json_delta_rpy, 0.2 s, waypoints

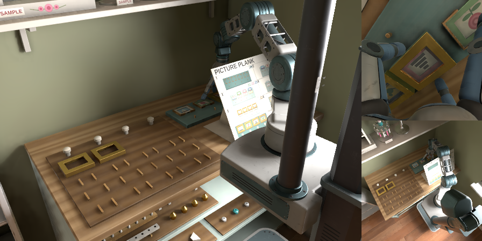R 625 -267 44, -1 0 -100, 100 0 -1, 85, tips 0 -52 157, 117 0 144, 0 52 157, -120 0 142. Base. Camera -375 694 645, 72 -51 -48, -59 -80 -4

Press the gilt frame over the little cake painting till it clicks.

{"arm": {"position": {"x": 0.2, "y": 0.9, "z": 10.5}, "thumb": {"thumb_x": 0.0, "thumb_y": 0.2, "thumb_z": 0.0}, "index": {"index_x": 5.8, "index_y": 0.0, "index_z": -4.9}, "middle": {"middle_x": 0.0, "middle_y": 0.4, "middle_z": 0.0}, "ring": {"ring_x": -3.9, "ring_y": 0.0, "ring_z": -3.4}}}
